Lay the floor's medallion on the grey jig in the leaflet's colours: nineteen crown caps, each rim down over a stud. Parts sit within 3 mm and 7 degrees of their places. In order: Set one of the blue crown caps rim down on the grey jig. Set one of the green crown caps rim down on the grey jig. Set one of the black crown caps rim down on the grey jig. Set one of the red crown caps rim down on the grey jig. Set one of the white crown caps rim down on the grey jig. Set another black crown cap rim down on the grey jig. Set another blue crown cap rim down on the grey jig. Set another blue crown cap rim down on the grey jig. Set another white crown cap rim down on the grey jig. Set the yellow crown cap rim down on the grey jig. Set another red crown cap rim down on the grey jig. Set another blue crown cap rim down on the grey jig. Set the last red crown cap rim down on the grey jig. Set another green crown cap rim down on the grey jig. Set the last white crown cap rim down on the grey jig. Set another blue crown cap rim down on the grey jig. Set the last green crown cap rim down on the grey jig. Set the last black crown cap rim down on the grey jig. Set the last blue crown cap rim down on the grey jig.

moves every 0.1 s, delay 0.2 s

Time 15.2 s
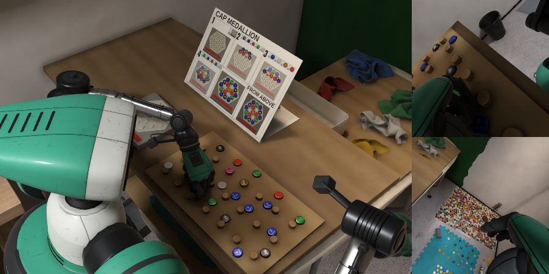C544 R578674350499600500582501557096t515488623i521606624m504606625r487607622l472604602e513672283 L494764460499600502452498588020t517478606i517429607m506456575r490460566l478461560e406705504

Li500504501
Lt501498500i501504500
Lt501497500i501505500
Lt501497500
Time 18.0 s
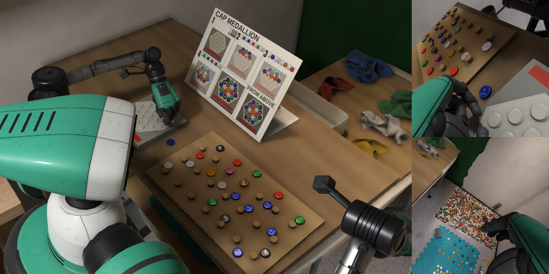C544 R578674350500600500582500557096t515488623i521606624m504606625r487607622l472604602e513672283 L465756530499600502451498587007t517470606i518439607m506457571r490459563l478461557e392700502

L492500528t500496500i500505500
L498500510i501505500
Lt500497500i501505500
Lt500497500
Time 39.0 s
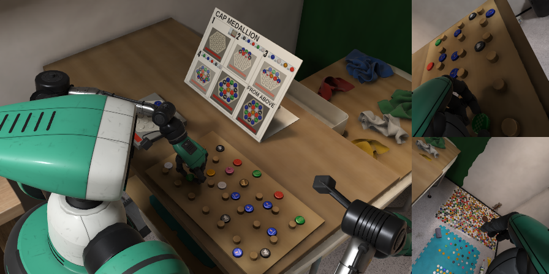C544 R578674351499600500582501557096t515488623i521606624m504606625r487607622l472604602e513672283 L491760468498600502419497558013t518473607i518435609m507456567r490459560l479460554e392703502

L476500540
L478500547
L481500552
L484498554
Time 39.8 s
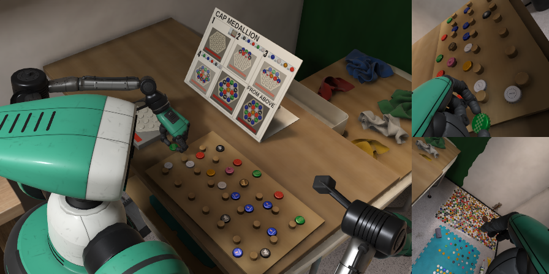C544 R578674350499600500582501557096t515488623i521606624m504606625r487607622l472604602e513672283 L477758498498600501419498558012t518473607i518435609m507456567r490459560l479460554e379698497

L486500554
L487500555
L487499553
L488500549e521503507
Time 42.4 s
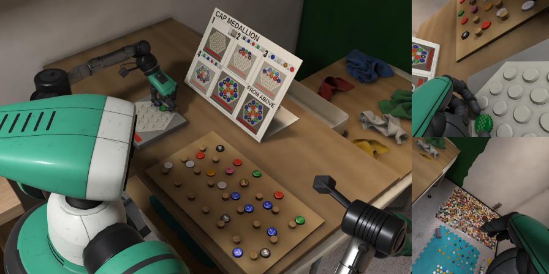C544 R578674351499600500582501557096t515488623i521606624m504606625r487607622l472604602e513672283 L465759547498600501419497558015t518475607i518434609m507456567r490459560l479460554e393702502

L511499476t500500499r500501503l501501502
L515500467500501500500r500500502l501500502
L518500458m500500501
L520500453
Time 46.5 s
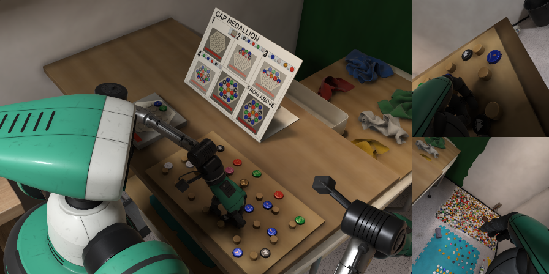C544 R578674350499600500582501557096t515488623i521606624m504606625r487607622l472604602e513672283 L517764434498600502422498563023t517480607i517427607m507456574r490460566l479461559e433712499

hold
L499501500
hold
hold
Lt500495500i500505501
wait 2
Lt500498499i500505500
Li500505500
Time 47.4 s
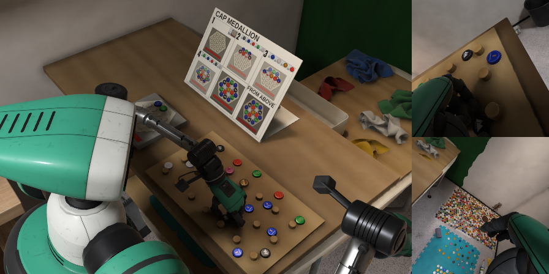C544 R578674350499600500582501557096t515488623i521606624m504606625r487607622l472604602e513672283 L517764433499600502422498563017t517476607i517431608m507456574r490460566l479461559e433712499

Lt501498500i501505500
Lt501497500i501504500
Lt500499500i500501500
Lt500498499i500502499m500500498r500500498l500500498
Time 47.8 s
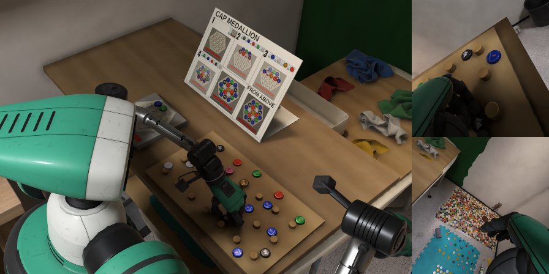C544 R578674350499600500582501557096t515488623i521606624m504606625r487607622l472604602e513672283 L517764434498600502422498563013t517474607i518435608m507456574r490460566l479461559e433712499

Lm500500497r500500497
L500499500m500500497r500500497l501500497
L500497500m500500497r500500497
L500492500m500500497r500500497l501499498
L500485499
L498485504t499499499m500500497r500499498l500499498
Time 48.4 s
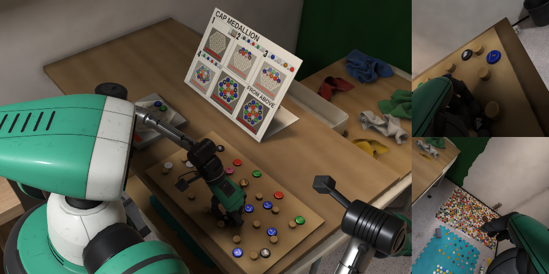C544 R578674351499600500582501557096t515488623i521606624m504606625r487607622l472604602e513672283 L517764434498600502422497563013t518473607i517435608m507456570r490460562l479461556e433712499

L495490511
L488496522
L481498532e467492509
L473500540e456491509
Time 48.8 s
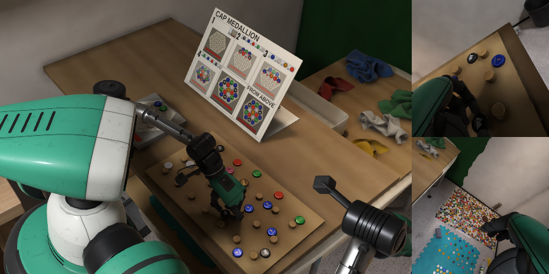C544 R578674350499600500582501557096t515488623i521606624m504606625r487607622l472604602e513672283 L516759435498600502422497563013t517473606i517435608m507456567r490459560l479460554e432710500

L467500544t500498499i501505499e449491507
L462500545e445491503
L461500544
L462500544t500497500i500502500r499499499
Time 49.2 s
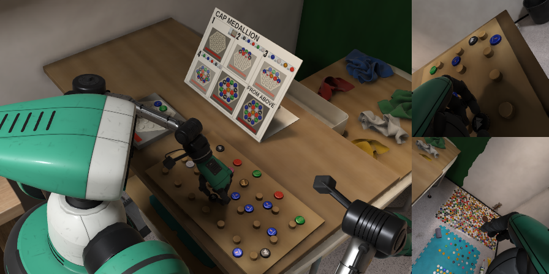C544 R578674351499600500582501557096t515488623i521606624m504606625r487607622l472604602e513672283 L508759448499600502422498563013t517473606i517435608m507456566r490459560l479459554e415707504

L462500544t501499501i500501501m500500508r500501507l500501506
L464500545t500496501i500504501r500501507
L477500530t500495501i500504501
L491500513t500495500i500505500
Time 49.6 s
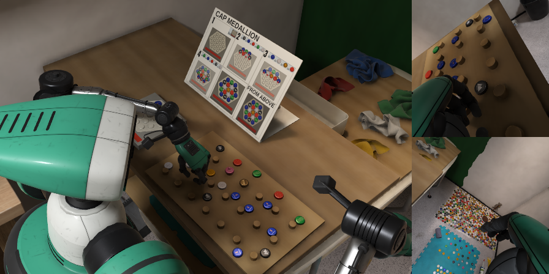C544 R578674350499600500582501557096t515488623i521606624m504606625r487607622l472604602e513672283 L490759468499600502422498563007t517470606i518440607m507457568r490459561l479460555e393703502

L500500501t500496500i500505500
Li501505500
Lt500497500
Lt500497499
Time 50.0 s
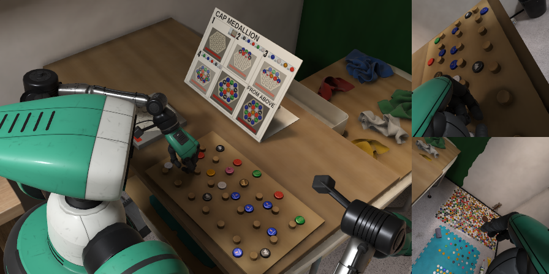C544 R577674351499600500582501557096t515488623i521606624m504606625r487607622l472604602e513672283 L484759476498600502422498563000t517465607i519445608m507456574r490460566l479461560e386701500

L501499499t500502500i499492500
L504499495t500509501i498486499
L509499489t500513501i498483500
L515499481500501500500t499514500i498486500
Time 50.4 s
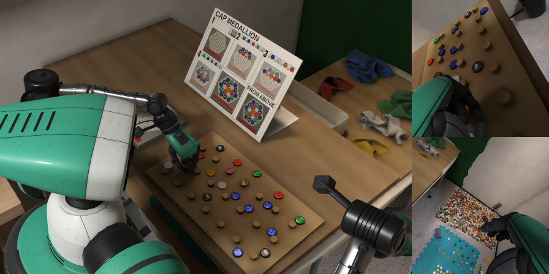C544 R578674351499600500582501557096t515488623i521606624m504606625r487607622l472604602e513672283 L485759476498600502422497563000t517462606i519448608m507456574r490460566l479461560e387701500

L520499474
L525499468500502500500
L527499466
L526500468
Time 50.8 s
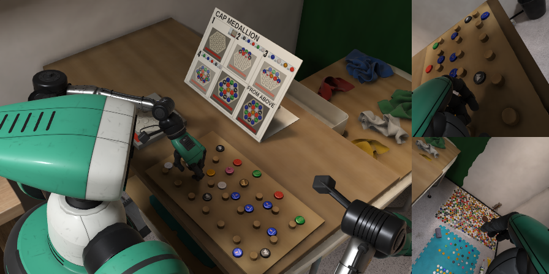C544 R578674351500600500582501557096t515488623i521606624m504606625r487607622l472604602e513672283 L490759469498600502423497564021t517478607i517428608m507456574r490460566l479461560e393703502

L522500473500501499500
L516501480e523503501
L510502487
L504502494
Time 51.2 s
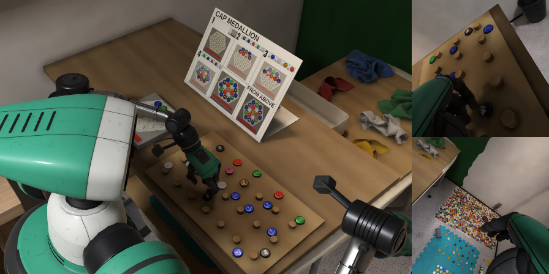C544 R578674350499600500582501557096t515488623i521606624m504606625r487607622l472604602e513672283 L501759456498600502424497565023t516479607i517427608m507456574r490460566l479461560e407707504

hold
hold
hold
L500507499500499500500
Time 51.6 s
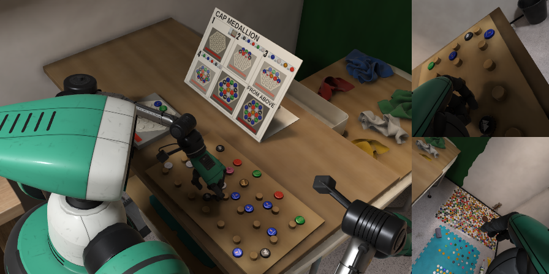C544 R578674351499600500582501557096t515488623i521606624m504606625r487607622l472604602e513672283 L503759453498600502424497565023t516479607i516427608m507456574r490460566l479461560e411708504

L500514499500498500500
L500514499
L500509500
hold
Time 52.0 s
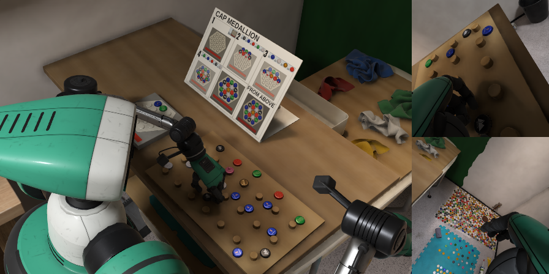C544 R578674350499600500582501557096t515488623i521606624m504606625r487607622l472604602e513672283 L503763453498600502423497564023t516479607i516427608m507456574r490460566l479461560e411709504

hold
hold
Lt501495499i501505500
hold
Li501505500
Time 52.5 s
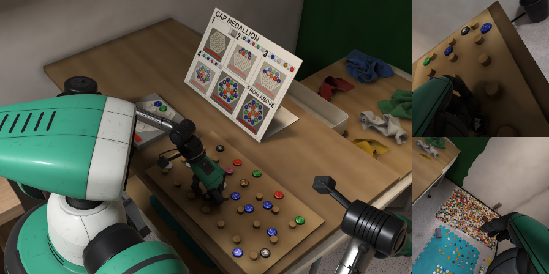C544 R578674350499600500582501557096t515488623i521606624m504606625r487607622l472604602e513672283 L503764453498600502423498564023t516479607i517427607m507456574r490460566l479461560e411710504

Lt500498500i500505500
Li500504500
Lt500498500i500504500
Lt500501500i500500501
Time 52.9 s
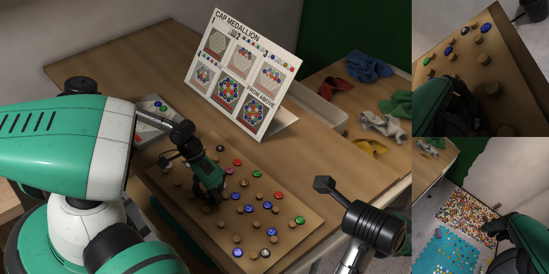C544 R578674350499600500582501557096t515488623i521606624m504606625r487607622l472604602e513672283 L503764453498600502423498564014t517474606i517434607m507456574r490460566l479461560e411710504

Lt500499499i500502499m500500499r500500499l500500499
L500499500t500498499m500500497r500500497l500500497
L500497500t500497499i500504499
L500491500i501504499m500500497r500500497l501500497
L500485500m500500497r500500497
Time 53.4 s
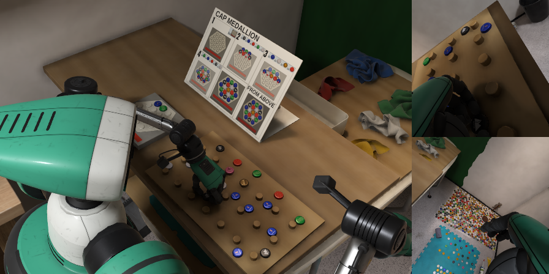C544 R578674351499600500582501557096t515488623i521606624m504606625r487607622l472604602e513672283 L503764453498600502423497564013t517474606i517435608m507456572r490460564l478460558e411710504

L497485503m500500497r500500497l500499498
L492490509m500500497r500499498l500499498
L484495519
L476498529
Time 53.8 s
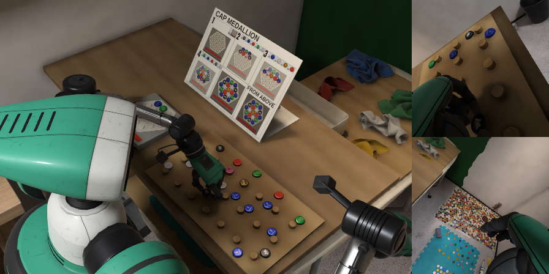C544 R578674350499600500582501557096t515488623i521606624m504606625r487607622l472604602e513672283 L502759453498600502423498564013t517473606i518435608m507456568r490460561l479460555e411708504

L469500537r499499499
L464501542
L464500545
L465500547t500498500i500503500m500500499
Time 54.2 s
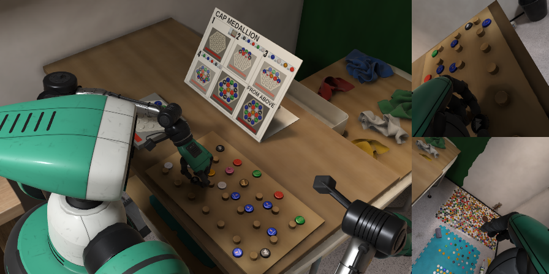C544 R578674351499600500582501557096t515488623i521606624m504606625r487607622l472604602e513672283 L492758466499600502423498564011t517473606i518436608m507456567r490459560l479459554e398705503

L470500550t500498500i500502500
L473500553t500496501i500503501m499500508r500501507l500502506
L477498554t500496501i500504501
L478497553t500496501i500504501
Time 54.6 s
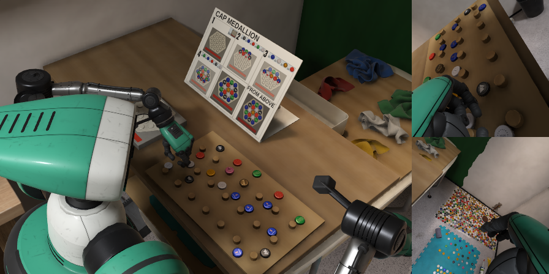C544 R578674350499600500582501557096t515488623i521606624m504606625r487607622l472604602e513672283 L480759482499600502423498564007t517470606i518440607m507456566r490458559l479459554e382700499

L486497534t500496500i500505500
L494498514t500496500i501505500
L500499500500500501500i500505500
Lt500497500
